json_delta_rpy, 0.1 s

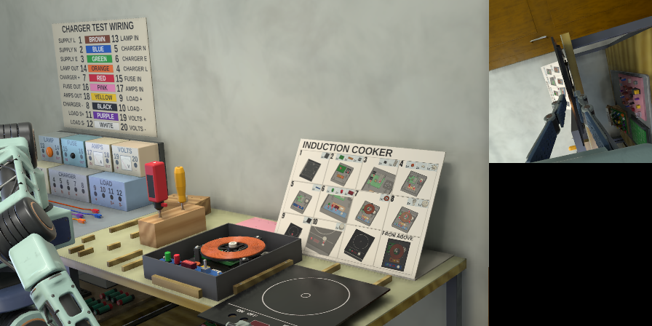R 146 -556 12, 100 0 1, 1 0 -100, 22. Base. Camera -723 -1419 613, 71 67 -21, 67 -74 -7

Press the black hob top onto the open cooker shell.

{"arm": {"position": {"x": 4.2, "y": 0.1, "z": -0.7}, "rotation": {"roll": -0.2, "pitch": -2.3, "yaw": 0.0}}}
